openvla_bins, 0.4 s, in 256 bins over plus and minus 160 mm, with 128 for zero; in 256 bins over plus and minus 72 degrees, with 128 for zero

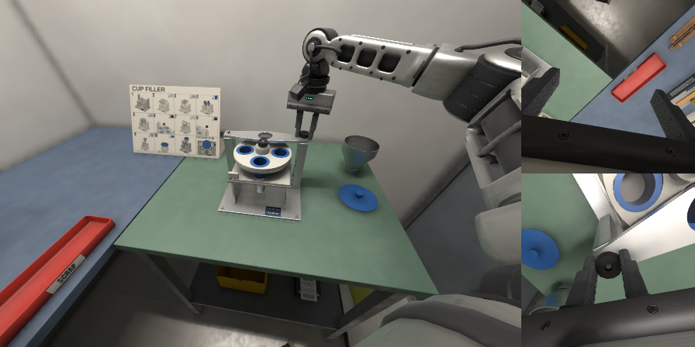R 128 -117 511, -1 77 64, -91 -27 31, 27. L -262 -62 49, 0 77 64, -93 24 -28, 110. Base. Head -22 40. Camera 459, 0 -77 -64

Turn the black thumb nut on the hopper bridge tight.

128 128 128 127 190 180 50 128 128 128 128 128 128 255 128 128 128 128 128
